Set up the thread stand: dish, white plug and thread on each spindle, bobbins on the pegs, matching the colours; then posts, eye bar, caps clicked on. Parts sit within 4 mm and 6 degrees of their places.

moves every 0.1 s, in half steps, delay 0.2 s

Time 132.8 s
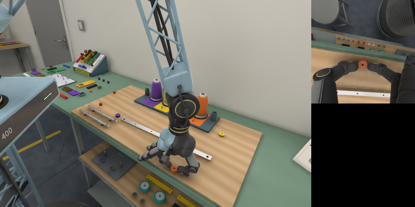C529 R519625359500600503414498551021t500477658i530621660m500521660r470621660e472451349

Rt500500499i500499500m500498498r500502498
Ri500497502r500499500
Rt500502499i500497503m500497499r500498502
hold
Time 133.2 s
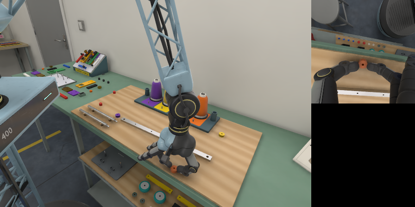C529 R519625359500600503414498551019t500478658i530622660m500519660r470621661e472450349

Ri500501499r500501499
hold
Ri500498501
R500498500i500497502
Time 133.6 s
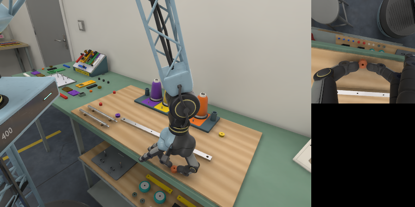C529 R519625359500600503414498551018t500478658i530617663m500519659r470616664e472450349

R502492503i500496503
R508482521500496500500i500495503
R518472545500492500500m500498499
R528472572500488500500
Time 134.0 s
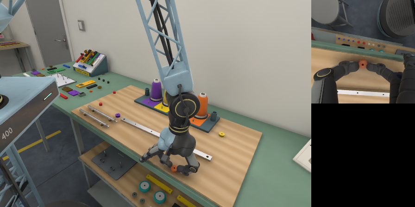C529 R519625359500600503414498551017t500478658i530614665m500518659r470613667e472450349

R538476592500486500500
R541482601500486500500
R541484601500484500500e506512562
R541488601500484500500e506516560
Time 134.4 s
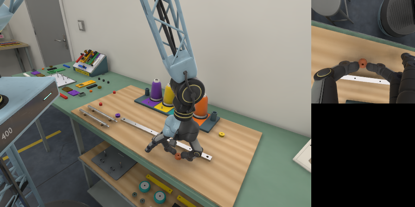C529 R524619372500600503410498544017t500478658i530610668m500518659r470613667e471449355

R540488602502484499500
R541490604502484499500
R541488601502484499500
R541490601500484500500
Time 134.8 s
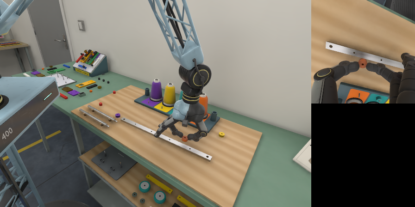C529 R533616393499600503406498533017t500478658i530610668m500518659r470613667e472452367

R541492601499484498500
R538496596501486497500e514534553
R537498590502486499500e514534545
R528504568502490499500
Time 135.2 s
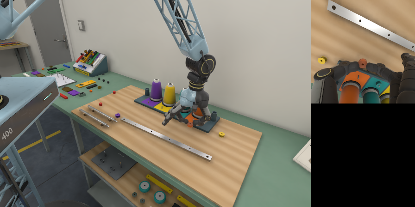C529 R542614414498600503403498522017t500478658i530610668m500518659r470613667e476458376

R519510542502494499500
R509508518
hold
hold
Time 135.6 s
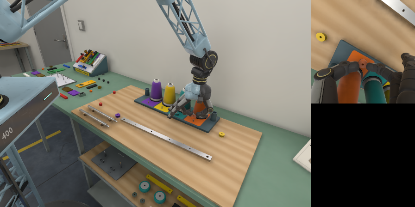C529 R548615429498600503401498515017t500478658i530610668m500518659r470613667e478465384

hold
R500504500497504499500
R501510502496508500500
R499516503
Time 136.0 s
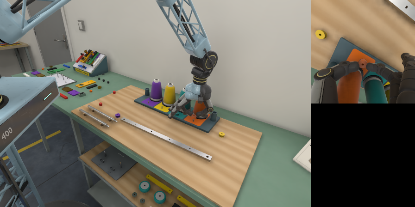C529 R548615429499600504401498515017t500478658i530610668m500518659r470613667e479465384

R500518500r500503498
R501518497t500501500m500499500r500501499
R499516498t500499500m500501500r500499500
R499512498r500499501
